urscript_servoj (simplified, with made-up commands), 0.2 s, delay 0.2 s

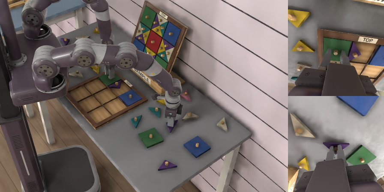R joints 16 75 9 54 0 41 18, 564 -330 39, 1 0 -100, -55 -83 0, 13. L joints -17 41 40 92 1 7 32, 379 91 46, -1 0 -100, 28 -96 0, 32. Torso joints 822. Base. Camera 29 -1441 1389, 24 68 -69, 95 -33 1
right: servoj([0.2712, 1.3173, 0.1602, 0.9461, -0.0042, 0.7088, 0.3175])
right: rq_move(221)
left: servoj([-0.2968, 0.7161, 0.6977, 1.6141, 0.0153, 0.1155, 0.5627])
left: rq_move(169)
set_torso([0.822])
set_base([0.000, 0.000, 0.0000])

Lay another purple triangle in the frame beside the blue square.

right: servoj([0.2315, 1.0913, 0.2480, 1.1711, -0.0012, 0.6278, 0.2148])
right: rq_move(255)
left: servoj([-0.1476, 0.5850, 0.7126, 1.7320, 0.0134, 0.1140, 0.3920])
set_base([0.000, 0.000, 0.0001])
